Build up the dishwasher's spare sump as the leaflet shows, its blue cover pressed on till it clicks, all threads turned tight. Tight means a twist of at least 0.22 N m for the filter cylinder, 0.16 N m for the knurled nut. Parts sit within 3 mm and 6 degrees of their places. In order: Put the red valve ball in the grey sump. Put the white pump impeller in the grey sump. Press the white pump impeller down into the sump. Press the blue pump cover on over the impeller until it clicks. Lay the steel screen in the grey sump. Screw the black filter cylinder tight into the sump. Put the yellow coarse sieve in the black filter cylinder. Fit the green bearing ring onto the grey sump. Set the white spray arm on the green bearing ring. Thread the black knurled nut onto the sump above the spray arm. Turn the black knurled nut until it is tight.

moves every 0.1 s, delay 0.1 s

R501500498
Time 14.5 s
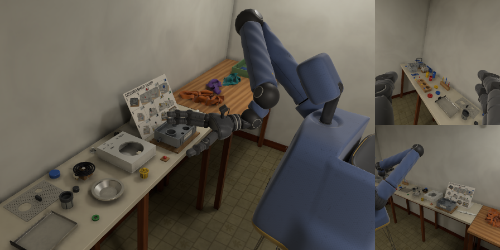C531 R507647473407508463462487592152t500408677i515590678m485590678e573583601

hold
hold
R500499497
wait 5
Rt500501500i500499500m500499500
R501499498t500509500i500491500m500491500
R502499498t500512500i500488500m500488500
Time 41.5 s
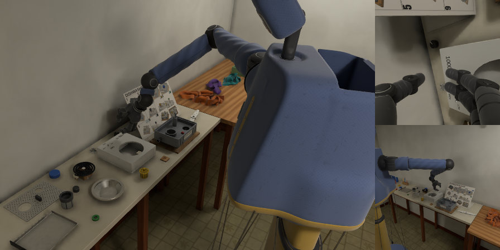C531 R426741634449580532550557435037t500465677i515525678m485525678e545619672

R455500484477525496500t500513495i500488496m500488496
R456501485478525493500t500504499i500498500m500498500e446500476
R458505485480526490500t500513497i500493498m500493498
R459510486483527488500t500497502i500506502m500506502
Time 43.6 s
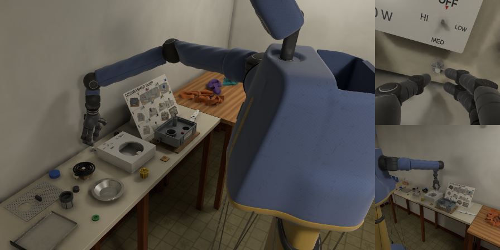C531 R389761623491599505467502406025t500476676i515523678m485523678e494632644

R502518502e495509493
R502519501500500500500
R501516501
R501511500
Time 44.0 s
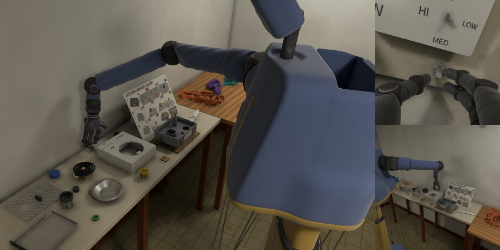C531 R389767624491599505467502406025t500476676i515523678m485523678e493635642

R502504499
R502500499
hold
R501498499
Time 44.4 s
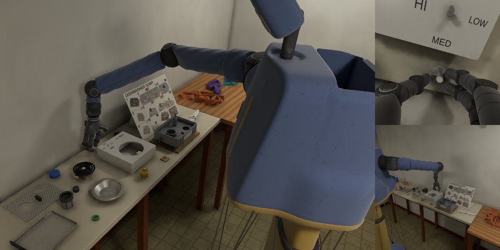C531 R390772624491599505467502406025t500476676i515523678m485523678e493637642

hold
hold
hold
R501498498
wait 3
Rt500505500i500495500m500495500
hold
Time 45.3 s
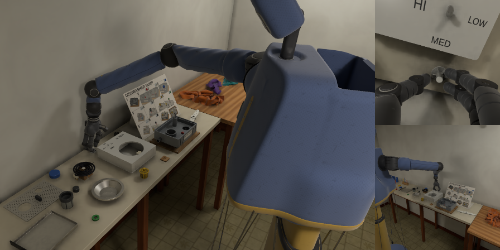C531 R389772624491599505467502406025t500476676i515523678m485523678e493637642

Rt500505500i500495500m500495500
Rt500505500i500495500m500495500
Rt500505500i500495500m500495500
Rt500505500i500495500m500495500
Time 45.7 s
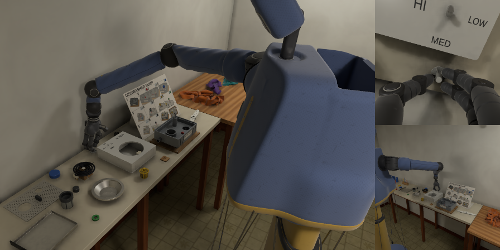C531 R389772624491599505467502406012t500482676i515517678m485517678e493637642

Rt500505500i500494500m500495500
Rt500505500i500494500m500495500
Rt500505500i500494500m500495500
Rt500499500i500494500m500494500
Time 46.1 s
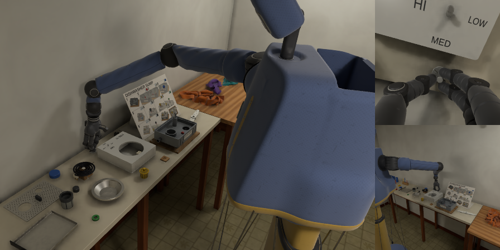C531 R389772624491599505467502406002t500487677i515512679m485512678e493637642

Rt500503498i500497498m500498499
Rt500505497i500496497m500498498
Rm500498498
Rt500506498i500495498m500496498
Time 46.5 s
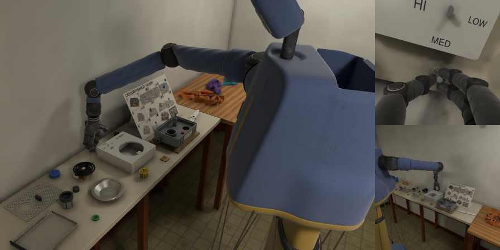C531 R389772624491599505467502406000t500488676i515510678m485510678e493637642

Rt500505499i500494498
hold
hold
R501490499
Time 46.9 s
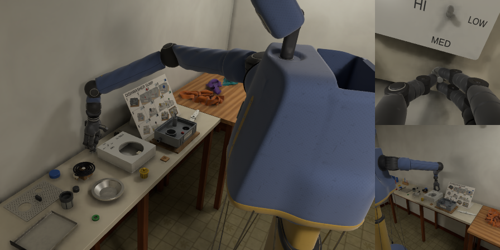C531 R389772624491599505467502406000t500488676i515510678m485509677e493637642

R501482499
R501474499
R502470499
R501469498
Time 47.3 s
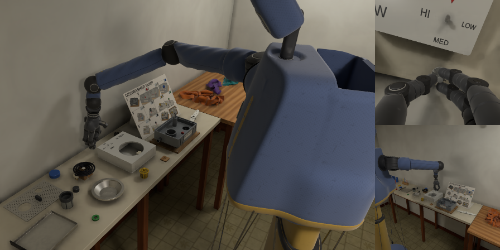C531 R390764624491599505467502406000t500489677i515510678m485508677e494634643

R501473498
R501484499
hold
hold
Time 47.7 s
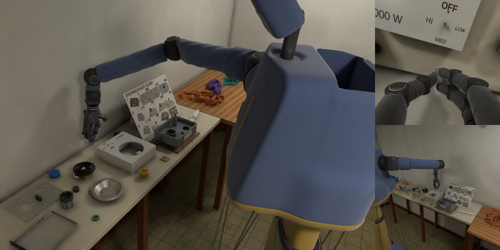C531 R390755624491599505467502406000t500489677i515510678m485508677e496630646

hold
hold
hold
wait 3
R506490501501502502500e505495505
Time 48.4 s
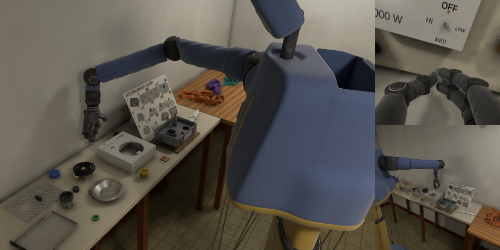C531 R390756624491599505467502406000t500489677i515510678m485508677e496630645

R511481503501503505500
R520473507503505509500
R530471510505506512500
R538475514506506516500e556488536
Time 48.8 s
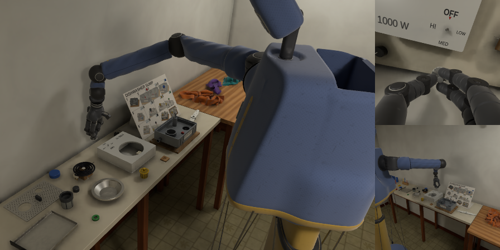C531 R394749626484598509462502407000t500489677i515510678m485508677e504626652

R544482516507507518500e564492536
R550488518508508519500e569499533
R555493520509508520500e574502530
R559498522508509517500e571503524
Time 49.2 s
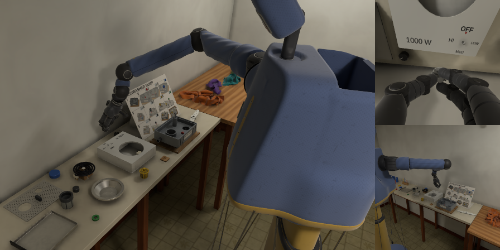C531 R409741632465591520454501411000t500489677i515510678m485508677e531622667

R560499523505509511500e564500518
R557500523502509505500
R558500524500509501500
R557499524499509499500
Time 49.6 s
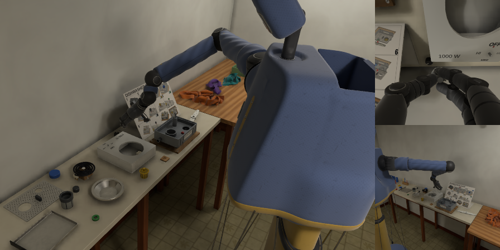C531 R437740643451580535441499420000t500489677i515510678m485508677e559622675

R557499524499510499500
R556499524499510499500
R557499524499510498500
R557498523499510498500
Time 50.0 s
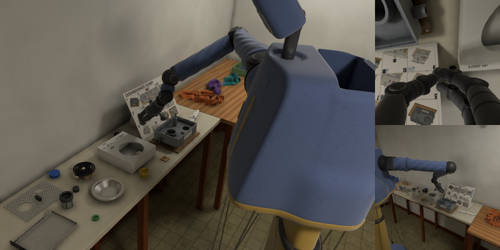C531 R462741654457581541430498429000t500489677i515510678m485508677e581619677

R556498523499510498500
R557499524496510495500
R556498525490510490500e543492495
R554498526484510486500
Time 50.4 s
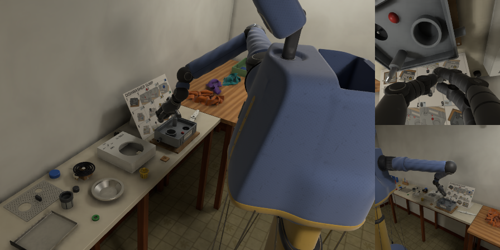C531 R487740664467584543420499440000t500489677i515510678m485508677e601614676

R557499528478510483500
R554502525478510484500
R546505522481509487500
R532512515486507491500
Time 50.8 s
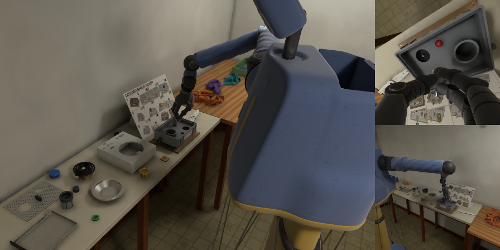C531 R511741675490597521412501452000t500489677i515510678m485508677e616611673

R517518508491505495500e495503502
R506516502496503497500e492506502
Re494504501
hold
